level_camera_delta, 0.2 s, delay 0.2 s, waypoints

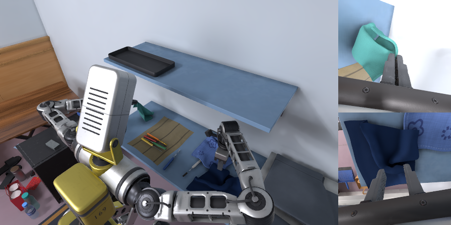R 211 736 549, 0 100 0, 51 0 86, 35. L -225 715 996, 56 51 65, 33 -86 38, 3. Base. Camera 873, -2 63 78, 100 3 0

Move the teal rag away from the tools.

R499500501500502500500 L481532476491500508497 B500500500
